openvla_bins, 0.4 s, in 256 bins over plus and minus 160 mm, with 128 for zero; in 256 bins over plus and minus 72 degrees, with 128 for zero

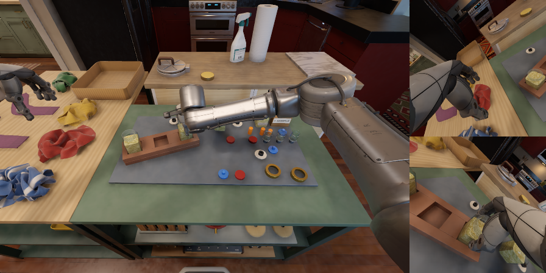R -90 -39 733, 0 71 71, -34 -66 66, 53, tips 13 15 134, 25 84 135, 7 84 136, -11 84 132. L -479 -91 495, -1 70 72, 10 72 -69, 78, tips 11 -4 134, 25 -97 136, 7 -98 135, -11 -98 131. Base. Head 0 46. Camera 600, 0 -70 -72

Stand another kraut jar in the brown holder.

128 129 128 128 128 128 136 127 109 131 129 139 129 128 134 129 128 131 128 128 128 128 128 128 128 191 128 128 128 128 128 128 128 128 128 128 128 128 128 128 128 128 128
